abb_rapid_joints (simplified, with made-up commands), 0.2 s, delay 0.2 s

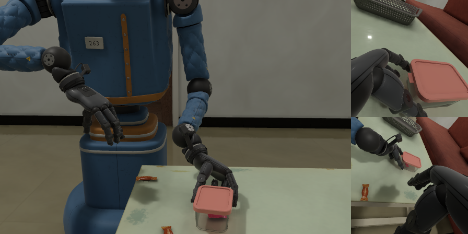R joints 76 24 -87 105 52 -51 25, 487 47 172, -9 7 -99, 48 88 2, 96, tips 17 -13 122, 29 102 125, 6 107 125, -18 107 121. L joints 8 12 -11 89 -47 -49 146, 566 345 25, 79 -11 -60, -7 -99 9, 55, tips 17 3 125, 28 -92 125, 6 -45 63, -14 -43 57. Torso joints 155. Camera 1277 289 436, -96 -6 -27, -6 100 -1
T_ROB_R: MoveAbsJ [76.0,24.0,-86.7,104.9,51.7,-50.7,24.8], v10, fine, tool0;
T_ROB_R: g_MoveTo 96.0;
T_ROB_R: Set_thumb [17.0,-12.8,121.6];
T_ROB_R: Set_index [28.7,102.3,124.7];
T_ROB_R: Set_middle [5.6,106.5,124.5];
T_ROB_R: Set_ring [-18.0,106.7,120.8];
T_ROB_L: MoveAbsJ [8.3,11.8,-11.0,89.2,-46.8,-48.6,145.6], v10, fine, tool0;
T_ROB_L: g_MoveTo 55.4;
T_ROB_L: Set_thumb [16.8,3.4,124.5];
T_ROB_L: Set_index [27.7,-92.2,125.1];
T_ROB_L: Set_middle [5.6,-44.7,63.4];
T_ROB_L: Set_ring [-13.6,-43.2,56.7];
Set_torso [155.0];

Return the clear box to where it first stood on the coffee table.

T_ROB_R: MoveAbsJ [75.9,24.0,-86.7,104.8,51.7,-50.6,24.8], v10, fine, tool0;
T_ROB_R: g_MoveTo 95.9;
T_ROB_R: Set_thumb [17.1,-12.8,121.6];
T_ROB_R: Set_index [28.8,105.9,123.2];
T_ROB_R: Set_middle [5.6,106.0,124.4];
T_ROB_R: Set_ring [-17.9,106.7,120.8];
T_ROB_L: MoveAbsJ [-1.1,14.4,-9.8,102.9,-43.6,-52.5,141.9], v300, fine, tool0;
T_ROB_L: g_MoveTo 59.6;
T_ROB_L: Set_thumb [16.8,4.4,124.5];
T_ROB_L: Set_index [28.7,-98.2,125.1];
T_ROB_L: Set_middle [5.6,-44.0,71.6];
T_ROB_L: Set_ring [-13.5,-40.5,64.5];
